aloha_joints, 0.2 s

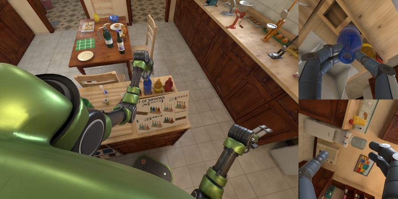R joints 9 -7 122 -34 -92 19, 514 -436 300, 64 -73 -24, 42 7 90, 80, tips 0 -49 146, 12 48 147, -12 48 147. L joints 13 27 89 14 -82 159, 654 326 253, -6 1 -100, 98 -18 -6, 19, tips 0 18 145, 12 -18 146, -12 -17 146. Torso joints 793. Base. Camera 97 32 934, 47 24 -85, 45 -89 0
[0.221, 0.469, 1.552, 0.238, -1.427, 2.777, 0.15, 0.000, 0.018, 0.145, 0.012, -0.018, 0.146, -0.012, -0.017, 0.146, 0.152, -0.115, 2.124, -0.597, -1.612, 0.340, 0.63, 0.000, -0.049, 0.146, 0.012, 0.048, 0.147, -0.012, 0.048, 0.147, 0.793, 0.000, 0.000, 0.000]

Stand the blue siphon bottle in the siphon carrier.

[0.220, 0.469, 1.540, 0.240, -1.422, 2.778, 0.03, 0.000, -0.005, 0.135, 0.012, 0.003, 0.138, -0.012, 0.003, 0.137, 0.152, -0.116, 2.124, -0.596, -1.611, 0.340, 0.63, 0.000, -0.048, 0.146, 0.012, 0.049, 0.147, -0.012, 0.049, 0.147, 0.793, 0.000, 0.000, 0.000]
